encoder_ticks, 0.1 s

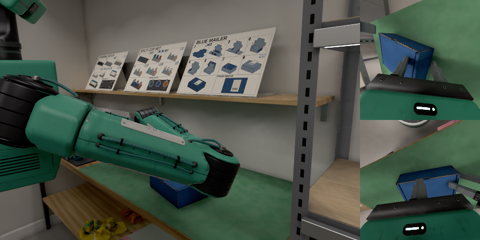R joints 65 24 -78 118 61 -102 88, 463 -29 119, 15 0 -99, 0 100 0, 0. L joints 64 49 -87 108 94 -45 47, 520 100 60, 1 -65 -76, 1 76 -65, 60. Torso joints 658. Base. Camera 73 -781 473, 54 82 -19, 83 -55 -3
2783,2318,1161,3393,2743,891,3051,0,2777,2608,1056,3277,3122,1531,2588,60,658,0,0,2048

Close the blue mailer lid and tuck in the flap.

2783,2318,1160,3392,2743,891,3050,0,2775,2605,1054,3272,3118,1532,2586,60,658,0,0,2048
